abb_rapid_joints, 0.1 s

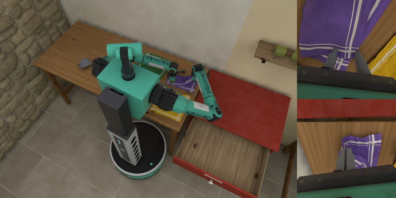R joints 36 44 -46 105 47 -86 122, 588 -267 885, 25 5 -97, -95 -19 -26, 2. L joints 58 6 -87 83 58 -85 10, 507 -88 814, 0 0 -100, -93 -37 0, 42. Torso joints 717. Base. Camera -536 -533 2385, 43 29 -85, 51 -86 -4
T_ROB_R: MoveAbsJ [35.9,44.1,-46.3,105.4,47.0,-86.3,122.3], vmax, fine, tool0;
T_ROB_R: g_MoveTo 2.2;
T_ROB_L: MoveAbsJ [57.5,5.7,-87.1,83.0,57.6,-85.4,9.8], vmax, fine, tool0;
T_ROB_L: g_MoveTo 41.9;
Set_torso [716.5];
Set_base [0.0,0.0,0.0];

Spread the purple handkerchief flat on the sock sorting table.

T_ROB_R: MoveAbsJ [36.0,44.1,-46.3,105.4,47.1,-86.3,122.2], vmax, fine, tool0;
T_ROB_R: g_MoveTo 4.9;
T_ROB_L: MoveAbsJ [57.6,5.6,-87.5,82.7,57.7,-85.0,9.7], vmax, fine, tool0;
